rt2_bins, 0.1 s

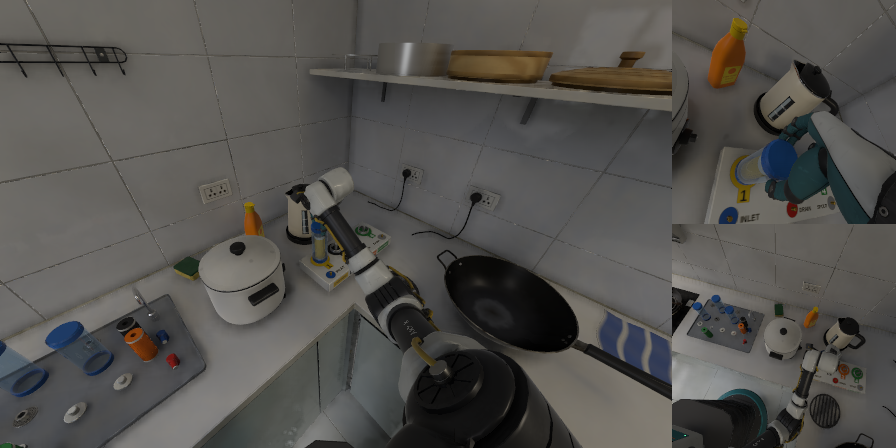R 550 -485 1004, -1 0 -100, 92 -40 -1, 57, tips 15 11 124, 23 82 125, 6 83 125, -10 40 64, -22 40 58. Base. Head -45 34. Camera 72 -68 1465, 57 -59 -58, -71 -71 2

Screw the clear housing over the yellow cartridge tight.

0 128 128 128 128 127 165 103 128 128 128 128 128 128 128 128 128 128 128 128 128 128 128 128 128 128 128 128
